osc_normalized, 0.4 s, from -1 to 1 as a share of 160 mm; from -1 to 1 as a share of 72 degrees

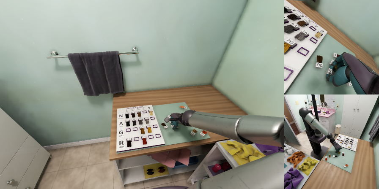R 468 -93 29, 0 0 -100, 100 -1 0, 8, tips 15 31 124, 16 63 125, 7 43 71, -10 41 63, -21 39 57. Base. Camera 28 146 639, 79 -6 -61, -7 -100 0

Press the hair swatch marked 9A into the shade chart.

[0.033, 0.051, 0.231, 0.000, -0.003, -0.077, 1.00, 0.000, 0.000, 0.000, 0.000, -0.007, -0.002, 0.000, 0.001, -0.017, 0.001, -0.001, -0.017, -0.003, 0.000, -0.013, 0.000, 0.000, 0.000]
